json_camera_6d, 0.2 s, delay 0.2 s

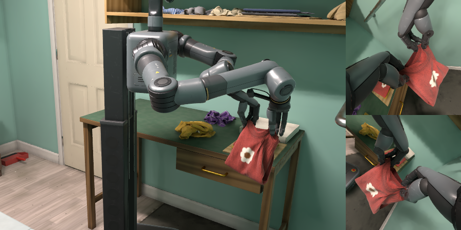R 347 60 1196, -2 96 28, 38 -25 89, 0, tips 17 46 121, 25 59 125, 6 58 124, -13 53 121. L 277 35 1282, -2 96 29, -98 4 -20, 0, tips 21 -40 122, 25 -60 126, 6 -55 124, -13 -50 121. Base. Camera 637, 3 -96 -29
{"right": {"position": [0.347, 0.060, 1.196], "rotation": [-0.924, -0.129, 0.361, 0.382, -0.254, 0.889], "gripper": 0.000, "thumb": [0.017, 0.046, 0.121], "index": [0.025, 0.059, 0.125], "middle": [0.006, 0.058, 0.124], "ring": [-0.013, 0.053, 0.121]}, "left": {"position": [0.277, 0.035, 1.282], "rotation": [0.200, 0.294, -0.935, -0.979, 0.036, -0.198], "gripper": 0.000, "thumb": [0.021, -0.040, 0.122], "index": [0.025, -0.060, 0.126], "middle": [0.006, -0.055, 0.124], "ring": [-0.013, -0.050, 0.121]}, "base": [0.000, 0.000, 0.000]}

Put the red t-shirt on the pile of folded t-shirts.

{"right": {"position": [0.346, 0.058, 1.197], "rotation": [-0.924, -0.126, 0.362, 0.383, -0.253, 0.889], "gripper": 0.000, "thumb": [0.021, 0.067, 0.110], "index": [0.024, 0.042, 0.118], "middle": [0.006, 0.050, 0.120], "ring": [-0.013, 0.053, 0.121]}, "left": {"position": [0.276, 0.034, 1.282], "rotation": [0.199, 0.292, -0.936, -0.980, 0.037, -0.197], "gripper": 0.000, "thumb": [0.021, -0.066, 0.110], "index": [0.023, -0.038, 0.116], "middle": [0.006, -0.048, 0.121], "ring": [-0.013, -0.050, 0.121]}, "base": [0.000, 0.000, 0.223]}
